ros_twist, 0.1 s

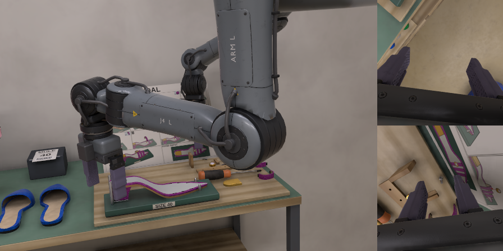R 543 -309 76, -2 -1 -100, 53 -85 0, 45. L 395 239 152, 4 -5 -100, -99 13 -5, 94. Base. Camera -291 793 504, 60 -76 -25, -79 -61 -7

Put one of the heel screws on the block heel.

right_twist: {linear: {x: 0.000, y: 0.000, z: 0.000}, angular: {x: 0.00, y: 0.00, z: 0.00}}
right_gripper: {position: 0.015}
left_twist: {linear: {x: 0.000, y: 0.000, z: 0.000}, angular: {x: 0.00, y: 0.00, z: 0.00}}
left_gripper: {position: 0.094}
cmd_vel: {linear: {x: 0.000, y: 0.000}, angular: {z: 0.00}}
